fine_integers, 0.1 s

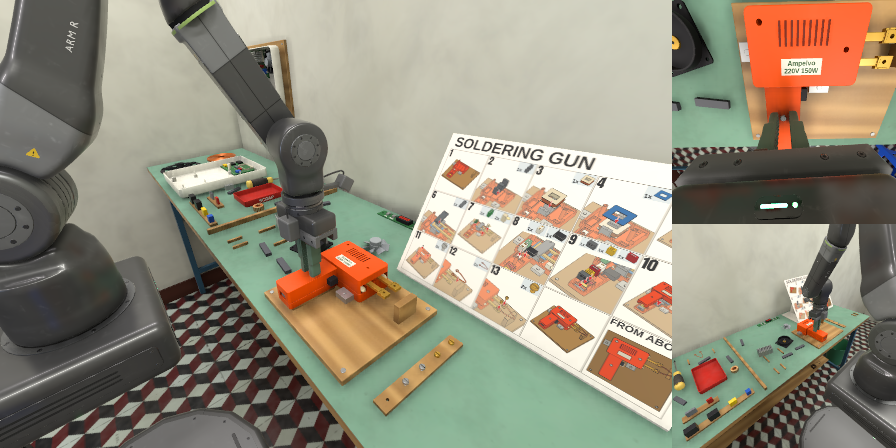R 410 -132 70, -1 0 -100, 7 -100 0, 14. Base. Camera 179 -540 402, 52 72 -47, 79 -61 -5
41035,-13207,7043,31376,1064,-86,1383,0,0,0

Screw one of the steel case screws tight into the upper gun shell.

41014,-13231,7088,30327,8094,-88,0,-2,8,0
